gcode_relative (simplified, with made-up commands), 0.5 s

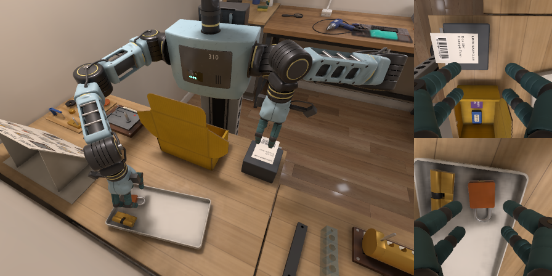R 558 -94 59, 0 0 -100, -96 -26 0, 47, tips 19 -32 131, 19 31 131, -19 31 131, -19 -31 131. L 314 268 224, 0 0 -100, 99 -10 0, 51, tips 19 34 131, 19 -34 131, -19 -34 131, -19 34 131. Base. Camera 738 248 647, -62 -25 -74, -35 94 -3

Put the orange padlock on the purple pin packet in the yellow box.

T1 G91 G1 X-0.9 Y1.8 Z-27.2 A0.0 B0.0 C0.0 S47.8
T2 G91 G1 X0.0 Y0.0 Z0.0 A0.0 B0.0 C0.0 S52.2
